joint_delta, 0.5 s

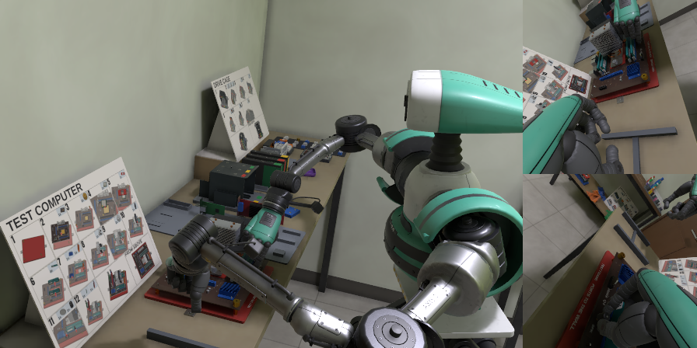R joints 96 73 -105 129 83 -37 -23, 410 -135 874, 19 -2 -98, 26 96 4, 1, tips 15 35 125, 16 57 125, 7 45 63, -11 43 56, -22 41 50. L joints 75 53 -57 90 104 -79 -48, 526 195 966, 0 0 -100, -18 98 0, 8, tips 17 -31 106, 18 -64 108, 6 -44 74, -10 -40 66, -22 -39 60. Torso joints 233. Base. Camera 434 1057 1565, -1 -94 -35, -99 -3 10

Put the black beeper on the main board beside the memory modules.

R505507507505512496493499t501509498i501491497m500500500r500500500l500500500 Lt499500500i500500500m500500500r500500500l500500500 B500500500
